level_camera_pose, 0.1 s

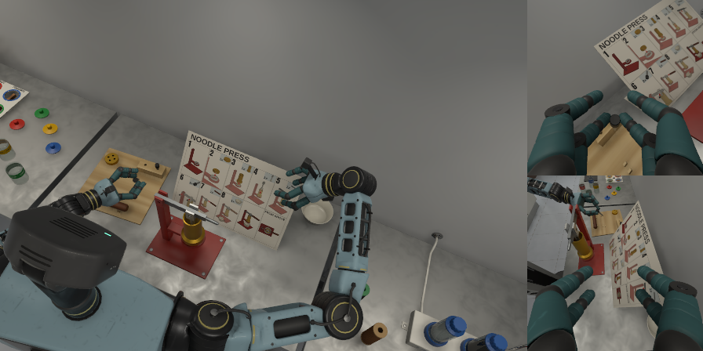R 185 901 573, -63 71 32, 46 0 89, 58, tips 19 -37 131, 19 37 131, -19 38 131, -19 -37 131. L -271 1091 686, 71 19 68, 52 50 -69, 31, tips 19 24 131, 19 -24 131, -19 -13 133, -19 13 134. Base. Camera 1281, 11 82 56, 99 -13 0
R546725393437571532546500589058t500500500i500500500m500500500r500500500 L432773422571519568552550431031t500500500i500500500m500500500r500500500 B500500500

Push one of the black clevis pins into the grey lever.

Rt500499500 L436767405578505563546564438031m500512496r500488496
